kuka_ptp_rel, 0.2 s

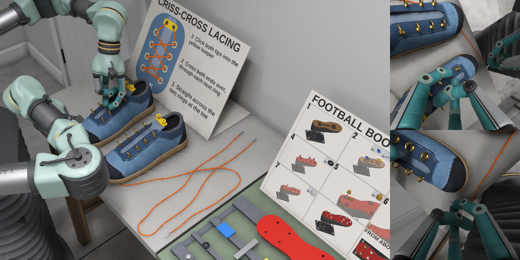R joints 93 15 -85 134 -138 95 63, 353 69 75, 25 41 -88, -81 -41 -42, 7, tips 0 24 111, 6 0 145, -5 0 145. L joints 100 32 -88 92 -95 104 -122, 479 86 121, -21 -32 -92, -83 -45 34, 21, tips 0 -28 102, 12 -7 147, -12 -7 147. Torso joints 204. Base. Camera 460 -954 1000, 18 69 -70, 97 -26 0

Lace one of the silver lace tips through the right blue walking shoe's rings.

R: PTP_REL {A1 1.74, A2 2.05, A3 -0.02, A4 -5.28, A5 4.81, A6 -3.57, A7 -5.39}
R: GRIP(0.0)
L: PTP_REL {A1 0.25, A2 -0.11, A3 0.03, A4 -0.15, A5 0.10, A6 0.23, A7 -0.06}
L: GRIP(20.9)
L: SET_thumb({thumb_x 0.0, thumb_y 0.0, thumb_z -2.5})
SET_torso({t1 -2.8})
